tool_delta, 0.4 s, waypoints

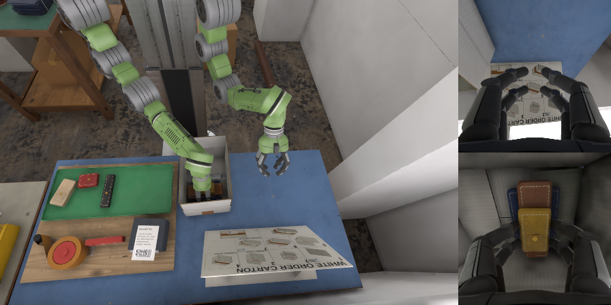R -61 850 287, 0 100 -1, 9 -1 -100, 46, tips 18 -30 147, 18 32 147, -18 31 147, -18 -31 146. L 188 680 303, 13 89 -43, 99 -10 9, 20, tips 18 18 147, 18 -18 146, -18 -18 146, -18 18 146. Base. Camera 1713, 5 88 47, 100 -5 0

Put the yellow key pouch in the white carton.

R500500501500500500518t500491500i500509500m500509500r500492500 L500500500500500500501t500500500i500500500m500500500r500500500 B500500500
